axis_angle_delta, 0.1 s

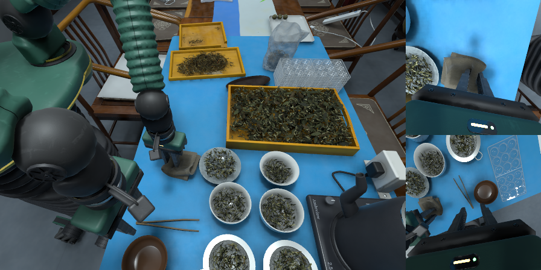R 469 -146 929, 0 -1 -100, -1 -100 1, 40. L 443 69 772, 1 1 -100, -100 1 -1, 22. Base. Camera 650 -217 1358, -19 57 -80, 96 27 -4

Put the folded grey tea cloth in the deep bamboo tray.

right position: 0.0 -0.1 0.0
left position: 0.4 0.0 0.1; rotation: -0.05 1.00 0.00 10.4; gripper: 2.0
base: 0.0 0.0 0.0
